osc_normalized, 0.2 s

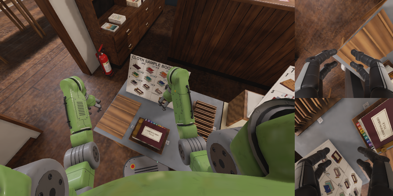R 421 -202 975, 0 1 -100, -40 92 1, 70, tips 18 -43 147, 18 43 147, -18 43 147, -18 -43 147. L 473 262 948, 1 0 -100, 15 -99 0, 34, tips 18 25 147, 18 -25 147, -18 -25 147, -18 25 146. Base. Head -10 60. Camera 99 -12 1648, 49 -9 -87, -17 -98 0

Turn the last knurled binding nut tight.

[0.011, -0.033, 0.004, 0.001, 0.010, 0.010, -0.12, 0.000, 0.000, 0.000, 0.000, 0.000, 0.000, 0.000, 0.000, 0.000, 0.000, 0.000, 0.000, 0.000, 0.000, 0.000, 0.000, 0.000, 0.000, 0.46, 0.000, 0.000, 0.000, 0.000, 0.000, 0.000, 0.000, 0.000, 0.000, 0.000, 0.000, 0.000, 0.000, 0.000, 0.000, 0.000, 0.000]
